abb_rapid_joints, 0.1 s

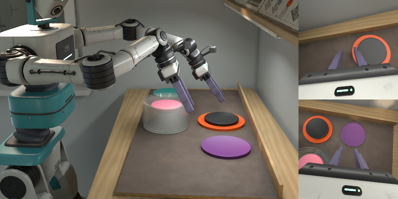R joints 92 22 -82 88 -112 89 -114, 594 -76 155, 44 -1 -90, -1 -100 1, 46. L joints 96 32 -107 66 -101 51 -140, 726 242 85, 56 -2 -83, -3 -100 0, 44. Torso joints 384. Base. Camera 597 -1339 603, -11 94 -32, 99 11 -2
T_ROB_R: MoveAbsJ [92.2,21.7,-82.3,88.2,-112.4,88.6,-114.1], vmax, fine, tool0;
T_ROB_R: g_MoveTo 45.5;
T_ROB_L: MoveAbsJ [96.0,32.0,-107.1,66.3,-101.0,51.3,-139.7], vmax, fine, tool0;
T_ROB_L: g_MoveTo 43.8;
Set_torso [384.0];
Set_base [0.0,0.0,0.0];

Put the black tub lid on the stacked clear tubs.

T_ROB_R: MoveAbsJ [91.0,14.3,-84.1,77.0,-116.4,83.1,-116.3], vmax, fine, tool0;
T_ROB_L: MoveAbsJ [96.0,31.9,-107.1,66.2,-101.1,51.5,-139.4], vmax, fine, tool0;
